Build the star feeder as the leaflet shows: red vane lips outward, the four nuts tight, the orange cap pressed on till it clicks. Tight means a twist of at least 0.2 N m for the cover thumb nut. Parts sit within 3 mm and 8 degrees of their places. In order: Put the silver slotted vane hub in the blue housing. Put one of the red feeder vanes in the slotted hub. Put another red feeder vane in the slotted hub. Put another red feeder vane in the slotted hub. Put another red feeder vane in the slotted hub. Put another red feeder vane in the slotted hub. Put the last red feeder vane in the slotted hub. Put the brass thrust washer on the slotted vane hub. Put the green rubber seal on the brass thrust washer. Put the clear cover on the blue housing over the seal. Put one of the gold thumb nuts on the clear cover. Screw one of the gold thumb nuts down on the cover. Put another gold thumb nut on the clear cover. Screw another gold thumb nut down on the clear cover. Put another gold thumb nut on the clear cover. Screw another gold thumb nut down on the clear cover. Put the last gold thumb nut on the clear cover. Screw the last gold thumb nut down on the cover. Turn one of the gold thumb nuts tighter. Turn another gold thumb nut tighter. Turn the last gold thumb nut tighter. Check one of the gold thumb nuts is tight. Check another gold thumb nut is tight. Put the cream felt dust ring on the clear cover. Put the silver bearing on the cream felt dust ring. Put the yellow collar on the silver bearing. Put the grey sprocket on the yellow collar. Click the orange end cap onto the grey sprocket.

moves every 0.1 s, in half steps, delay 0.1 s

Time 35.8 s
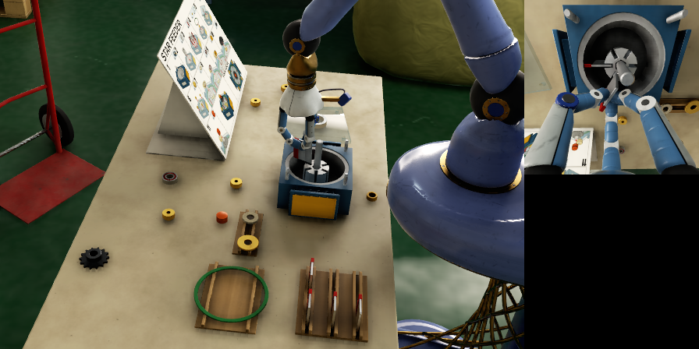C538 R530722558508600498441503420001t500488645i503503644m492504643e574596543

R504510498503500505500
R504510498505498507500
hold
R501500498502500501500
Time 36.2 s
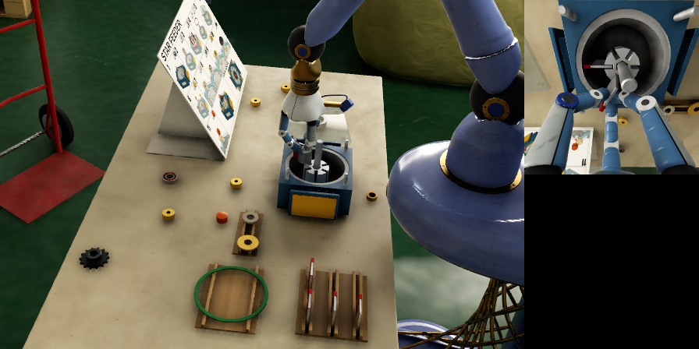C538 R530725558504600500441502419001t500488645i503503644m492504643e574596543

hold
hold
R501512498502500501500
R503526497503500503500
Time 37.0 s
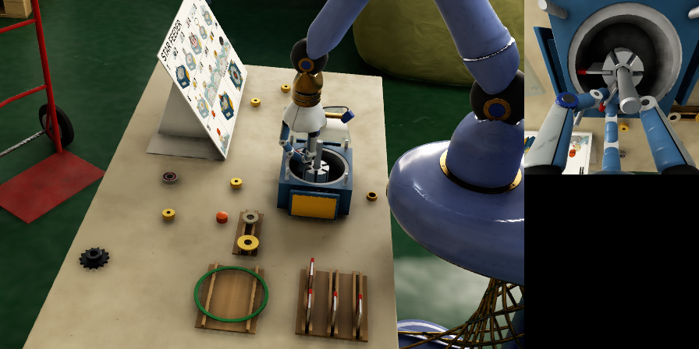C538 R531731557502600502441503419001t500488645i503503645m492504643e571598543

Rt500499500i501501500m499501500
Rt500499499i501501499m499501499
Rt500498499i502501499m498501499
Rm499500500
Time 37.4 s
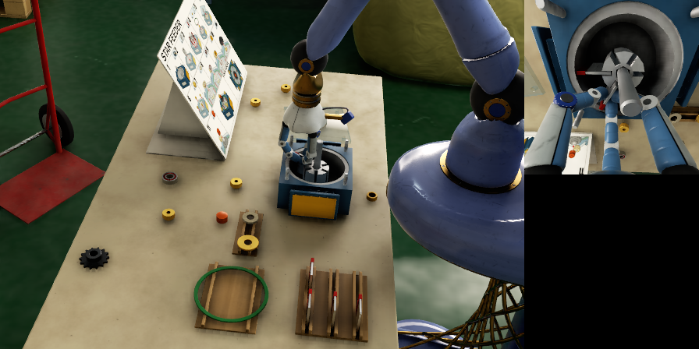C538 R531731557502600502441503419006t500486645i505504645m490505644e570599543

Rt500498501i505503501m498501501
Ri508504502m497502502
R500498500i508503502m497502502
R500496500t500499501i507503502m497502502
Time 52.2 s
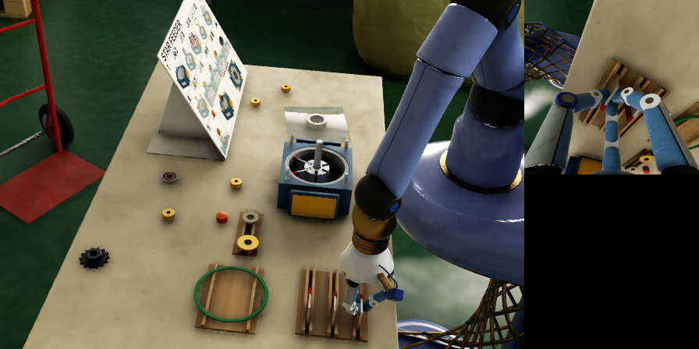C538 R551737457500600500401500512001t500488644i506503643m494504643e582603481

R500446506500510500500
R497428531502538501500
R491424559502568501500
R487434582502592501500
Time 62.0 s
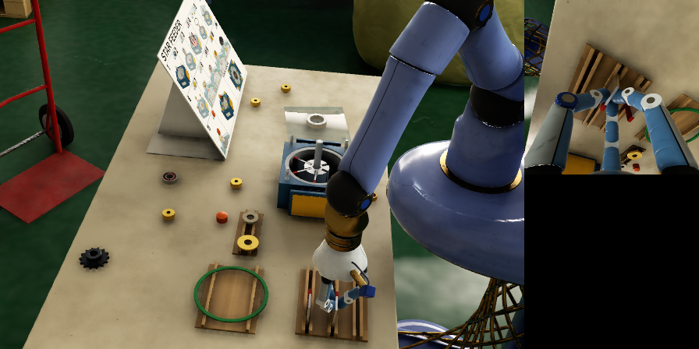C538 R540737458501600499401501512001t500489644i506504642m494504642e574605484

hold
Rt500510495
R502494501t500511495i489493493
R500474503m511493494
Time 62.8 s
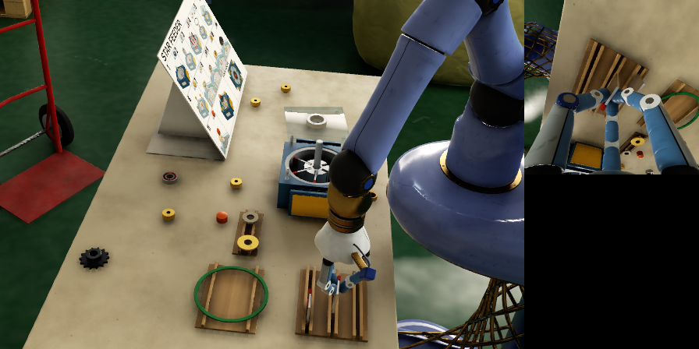C538 R540727461500600500402500520001t500489645i506504643m494504643e579600488

R509432603500564503500
R508436613500576503500
R510442617500582503500
R510448620500586503500
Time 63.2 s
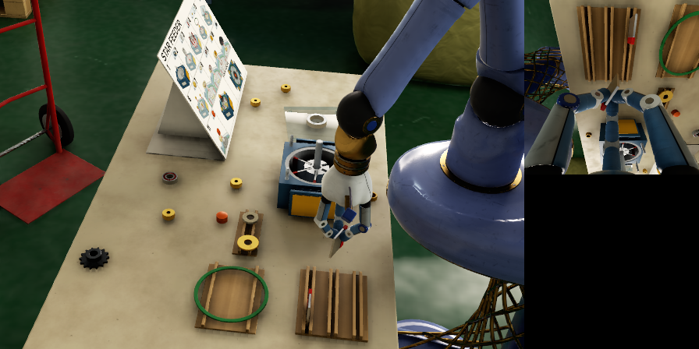C538 R542713482497600499423498563001t500489645i506504643m494504643e591589502

R510452623500590503500
R510460625499592504500
R511470628499592504500
R509482630497590503500
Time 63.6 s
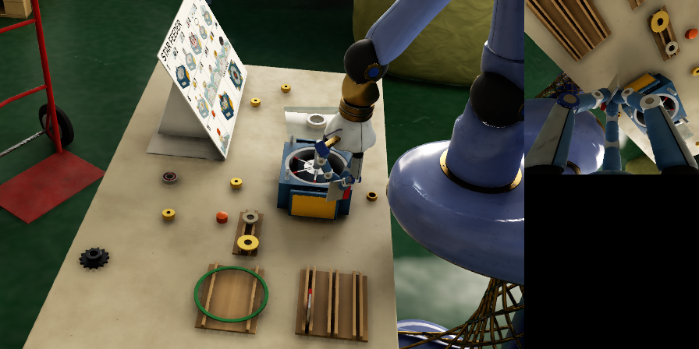C538 R544704508494600499476499597001t500489645i506504643m494504643e603584517

R508494631497586503500
R508510631497580503500
R509528621497572503500
R507554599497560503500
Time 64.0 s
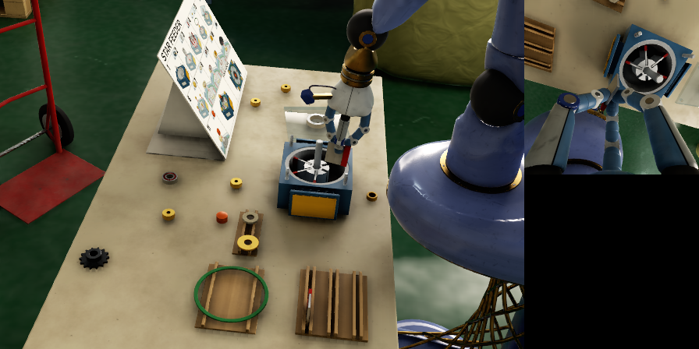C538 R546704534491600500535503594001t500489645i506504643m494504643e609583525

R505570573499546502500
R502568544502526501500e409522477
R500554521
R501532508
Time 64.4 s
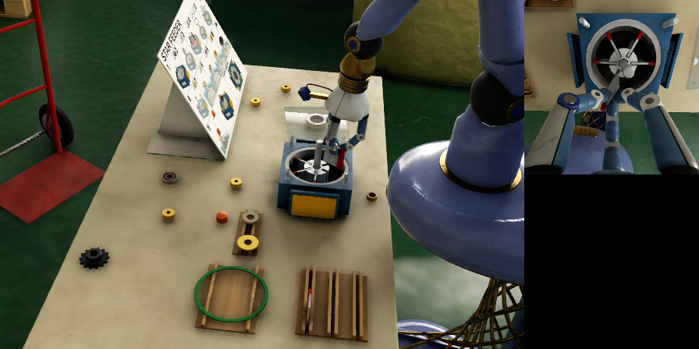C538 R547717547490600501559505580001t500489645i506504643m494504643e593586522

hold
hold
hold
R500500500502502501500
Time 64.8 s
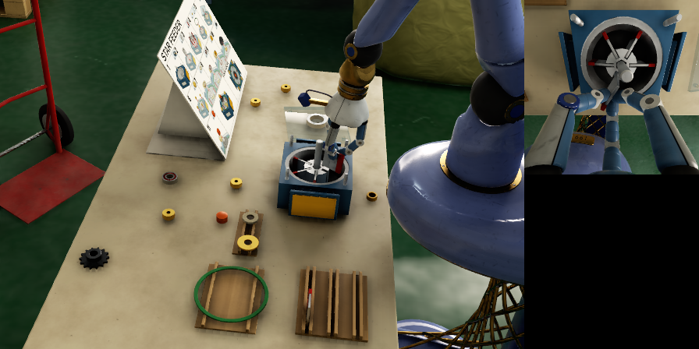C538 R548719548490600501559505580001t500489645i506504643m494504643e588587521

R500502500503504503500
R500506500503506503500
R500510500
R500510500
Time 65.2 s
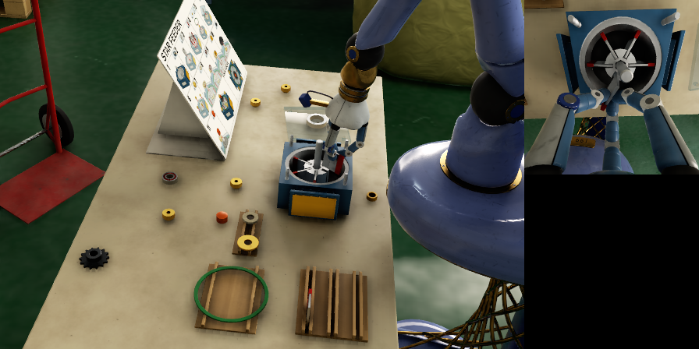C538 R547721548489599503562504578001t500489645i506504643m494504643e587588521

R503510497
R505508497
R504508498500500497500
R499510502498500496500
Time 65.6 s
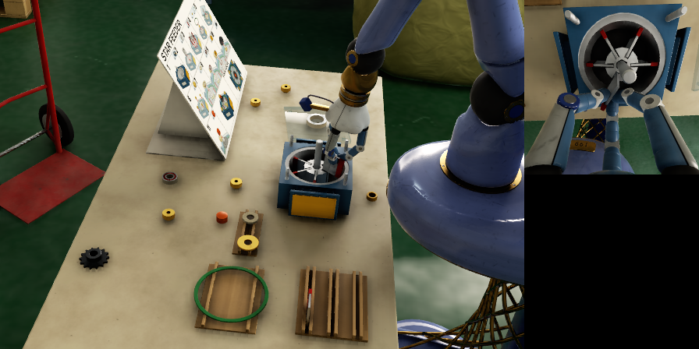C538 R548722547489599503562504579001t500489645i506504643m494504643e586588521

R495510503497500495500
R497508503495500496500
R499504502
hold
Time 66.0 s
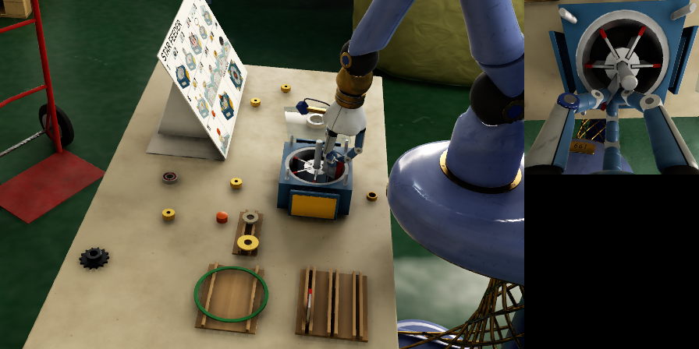C538 R548724548492600501562504579001t500489645i506504643m494504643e582590522

hold
R497512500495498493500
R496526502491498489500
R495530503
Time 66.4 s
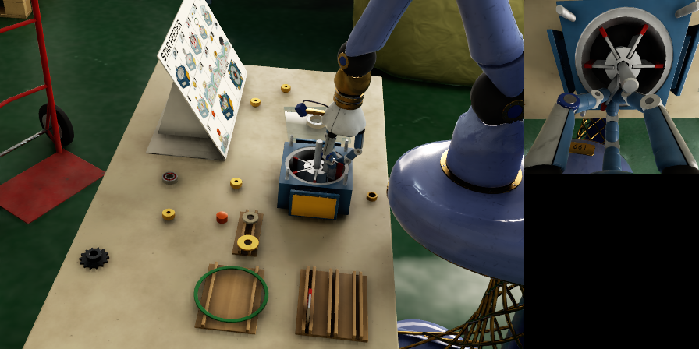C538 R547726548495600499561504579001t500489645i506504643m494504643e580591522

R497526503497500497500t500509495i491494494m509494494
R502516501t500503498i497498498m503498498
Rt500499500i501500500m499500500
R500498500t500499500i501501500m499501500
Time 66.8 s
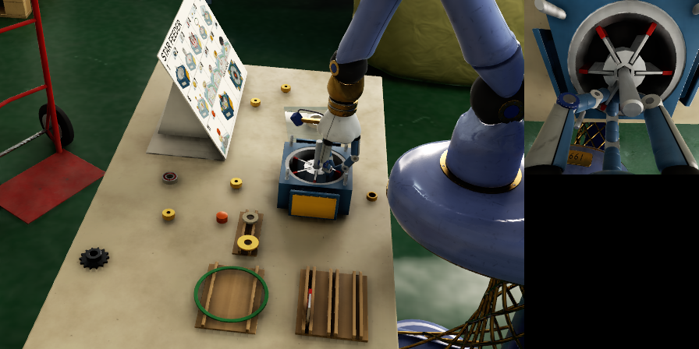C538 R547731548498600497561504579002t500488645i506505643m494505643e573595525

Rt500499500i501501500m498501500
Rt500498500i502501500m498501500
hold
Rt500498500i504502501m497501501
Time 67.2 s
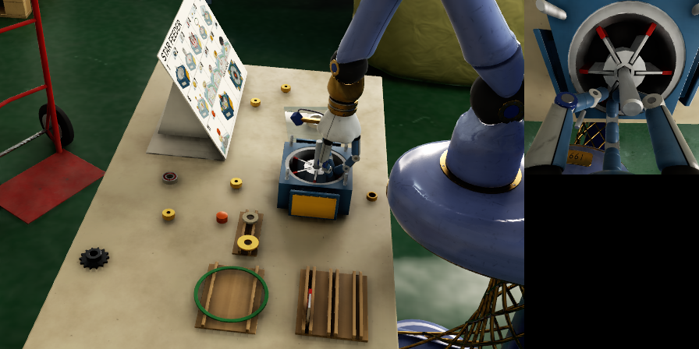C538 R547731548498600497561504579007t500486645i508506644m492506643e573594525

Rt500498501i505502502m495502502
R500498500t500497501i505502502m495502502
R500496500t500498501i505502503
R500490500i506502502m498501501
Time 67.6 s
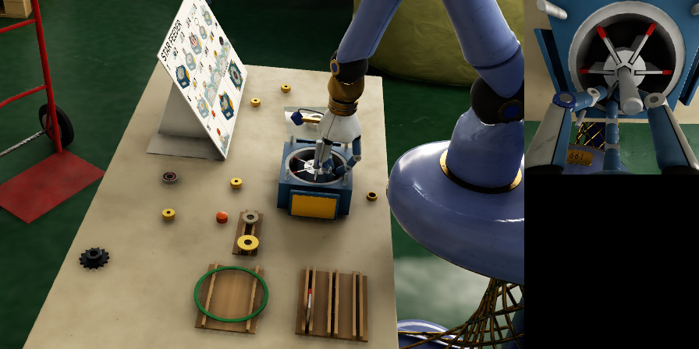C538 R547730548498600497561504579014t500483646i511507645m487508645e573594524

R500486500i505502502
R502480501i502501501
R502478501m499500501
R501486498
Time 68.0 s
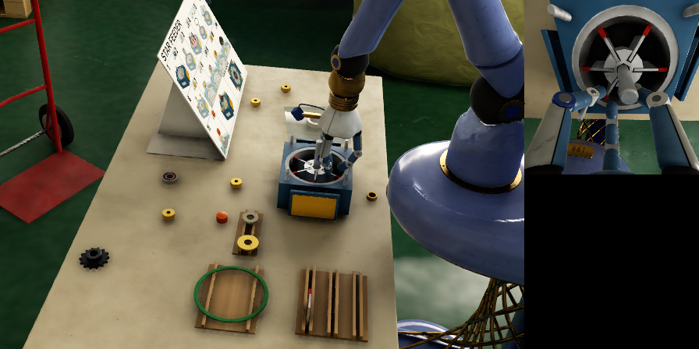C538 R547726548497600497561504579019t500482647i516509647m486509646e577592523

Rt500499500m499500500
R500500500
hold
R500494500t500499500i501500499m498501500
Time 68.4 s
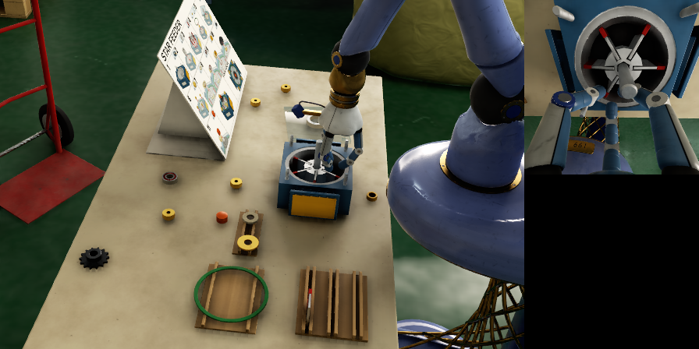C538 R547726548498600497561504579020t500482647i516509647m485509646e577592523

R498472499
R500442497
R502412486
R499394470501498498500
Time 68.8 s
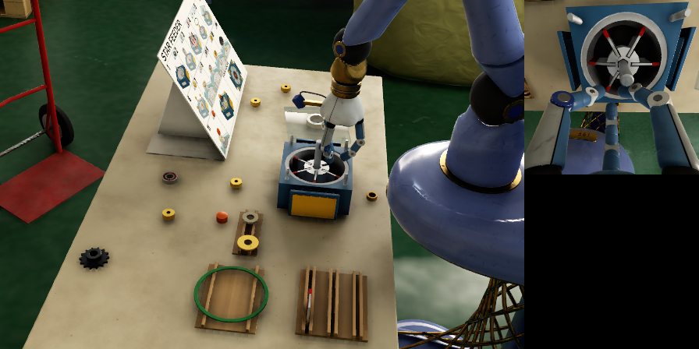C538 R547715547497600496561505579022t500481647i517509646m483510646e589587521

R497402442501484498500
R495426414503466500500
R489460387503442500500
R484486369503420500500
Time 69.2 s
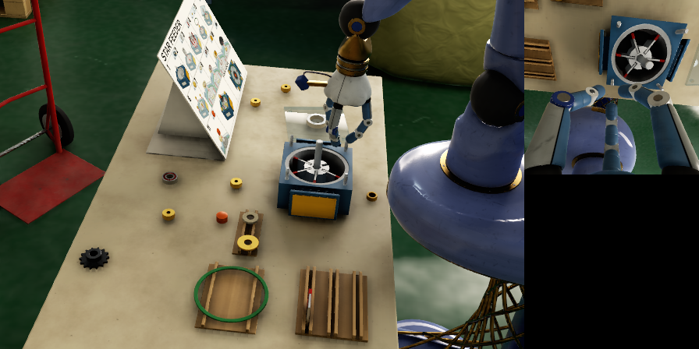C538 R546699530497600498541503591023t500481647i517509646m483510646e608583525

R479504360503404500500
R477514358503394500500
R476520360503390500500
R472524362500390500500
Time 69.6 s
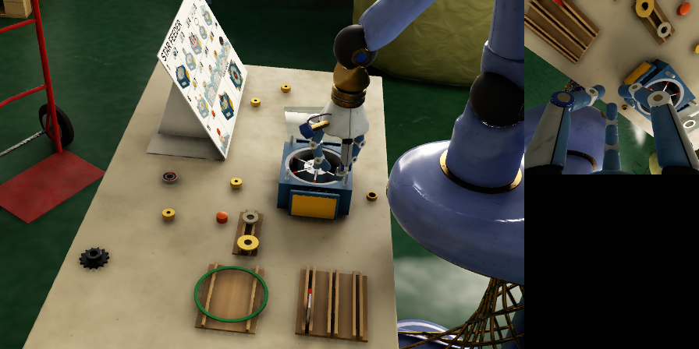C538 R541701505498600500480500598023t500481647i517509646m483510646e604583518

R469526362498390499500
R468528366498392499500
R465538369500398500500
R463552378497410500500e439548423
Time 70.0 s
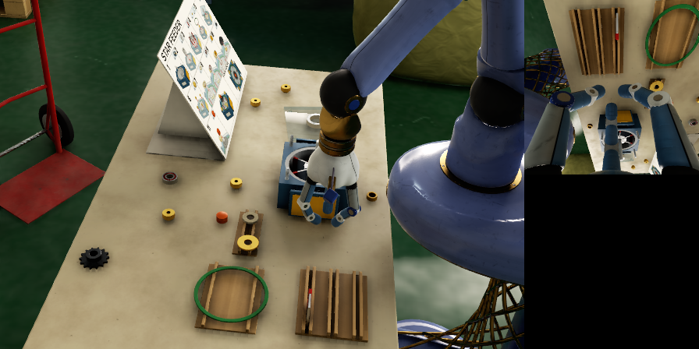C538 R534708474500600501412499548023t500481647i517509646m483510646e589591499

R469574404497430500500e438554431
R478590436497450500500
R489584467497474500500
R496564486
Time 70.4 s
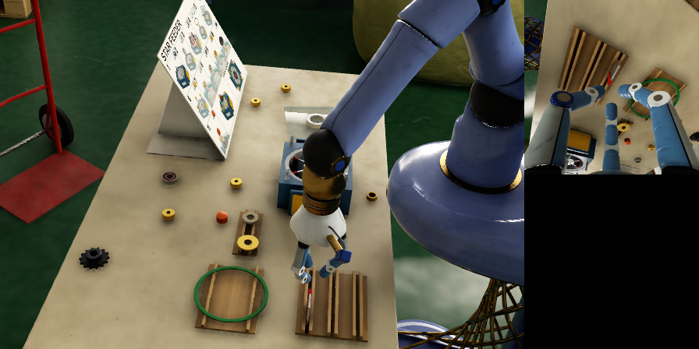C538 R529722460500600501401500513023t500481647i517509646m483510646e580599489

R500536494
R501512498
hold
hold
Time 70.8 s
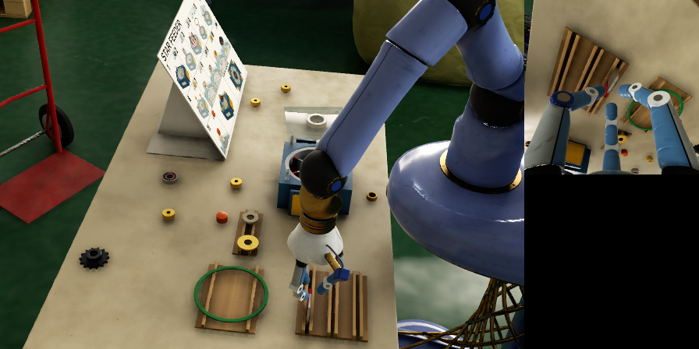C538 R529728459500600500401500512023t500481647i517509646m483510646e575604485

R500516500500498500500
R500532500t500503500i498500500m502499500
R500540500t500502499m502499499
R500536500t500506498i492496497m508496497
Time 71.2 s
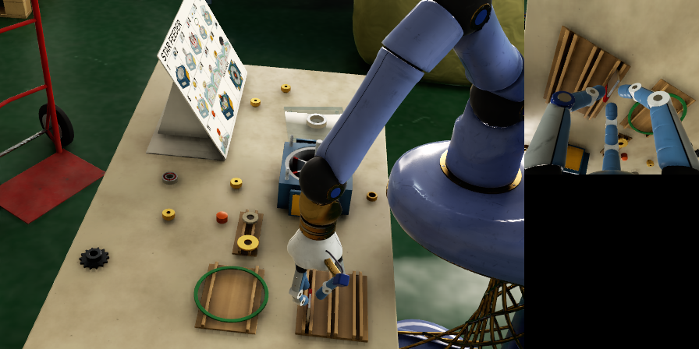C538 R529734459500600500401500511020t500483646i516509646m484509646e573607483

R502520501t500502500i498498500m502499500
Rt500503499i496497498m504498498
R502500501t500499501i502501502m498501502
R500500500t500501499i498499499m502499499
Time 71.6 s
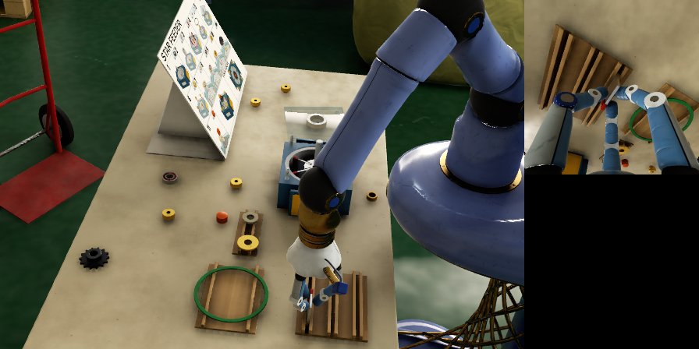C538 R529737459500600500401500511012t500486645i512507645m488507645e571608483

Rt500506498i493496497m507496497
Rt500503501i498499501m502499501
Rt500497502m496502502
Rt500496501i500500502
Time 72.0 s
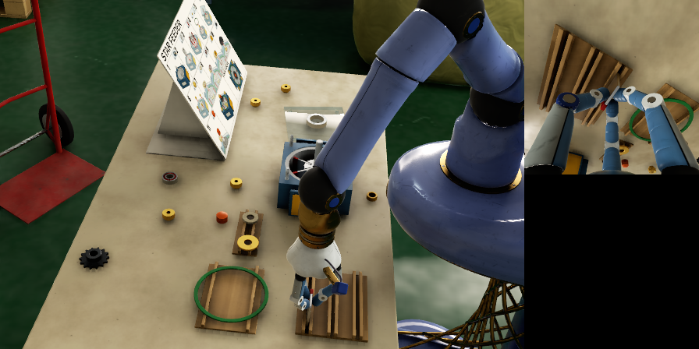C538 R529737459500600500401500511007t500488646i509506645m491507645e571608483

Ri497498501
hold
Ri496497500
Ri496498499
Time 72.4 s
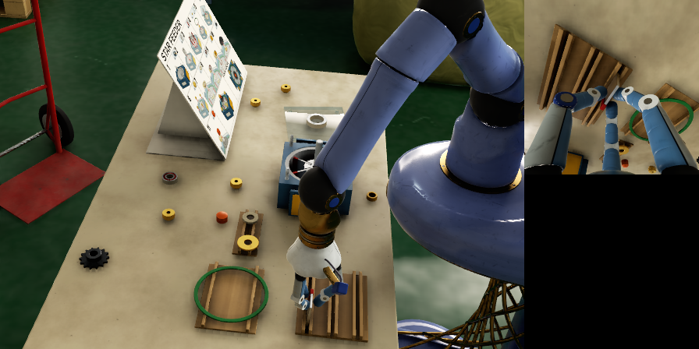C538 R529737459500600500401500511012t500484646i508505647m486508646e571608483

Rt500506498i492495495m508495497
Rt500512495i486491490m515491492
Rt500514493i484489487m518490489
Ri486490489m514492491
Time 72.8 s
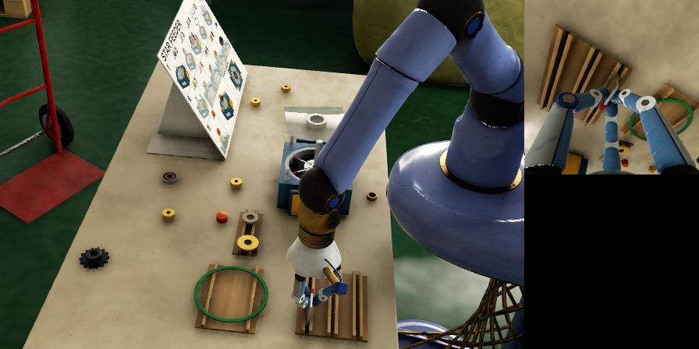C538 R529737459500600500401500511002t500488645i503503645m491505644e571608483

Rt500513493i485490488m514492491
Ri485490489
hold
Rt500512494
R500494500
R502474501
R503448505500502500500
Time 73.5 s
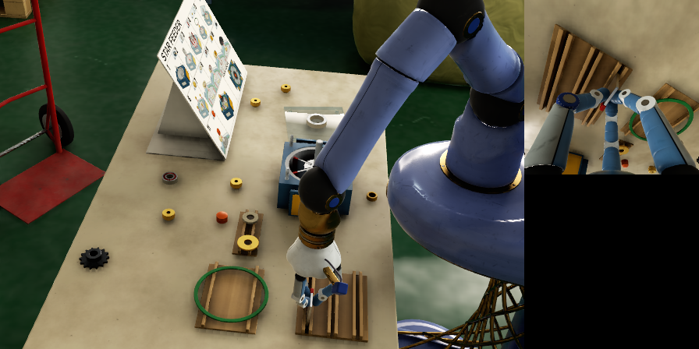C538 R529736459500600500401500511001t500488645i503503645m492504644e571608483

R507424525499510502500
R512412550499518502500
R519418582499526502500
R525432606500530500500
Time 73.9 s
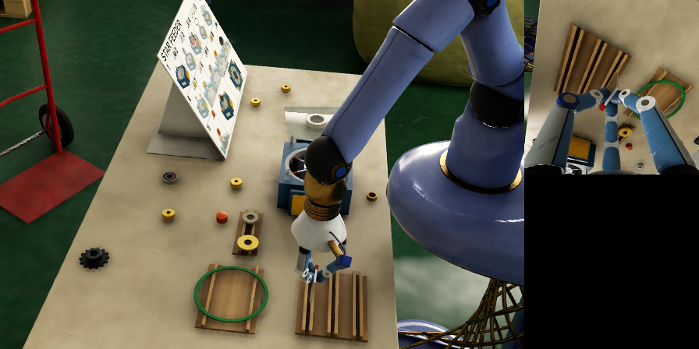C538 R531720466498600499402499520001t500488645i503503645m492504644e582595494

R528448620498532499500
R530462624497534500500
R532472628497536500500
R532476631498538499500
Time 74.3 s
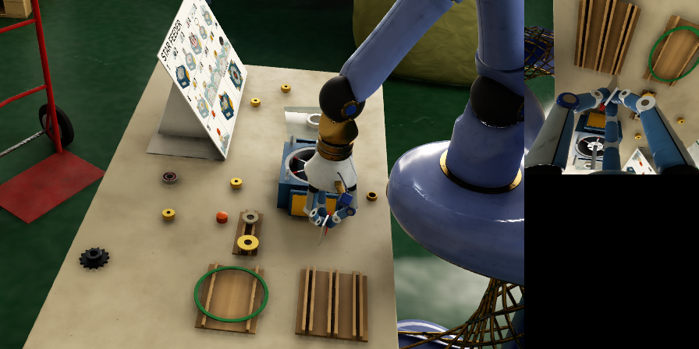C538 R536711487497600497408499539001t500488645i503503645m492504644e591588506

R532482631498540499500
R532486631498540499500
R529486631497538500500
R525484633497538500500
